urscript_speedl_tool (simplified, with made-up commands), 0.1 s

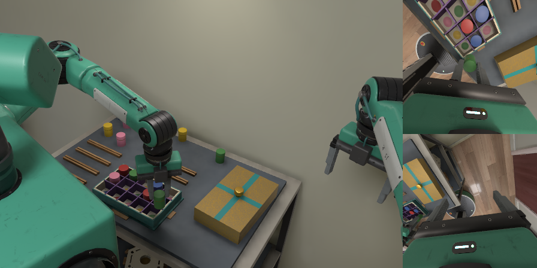R 355 542 611, 0 100 0, 72 0 -70, 110. L -75 728 746, 1 100 0, 97 0 24, 30. Base. Camera 858, 3 58 82, 100 -5 0

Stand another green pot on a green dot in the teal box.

right: speedl(in_tool([0.000, 0.000, 0.000, 0.00, 0.00, 0.00]), a=5)
right: rq_move(0)
left: speedl(in_tool([0.029, -0.041, 0.028, 0.00, 0.00, 0.00]), a=5)
left: rq_move(208)
set_base([0.000, 0.000, 0.00])
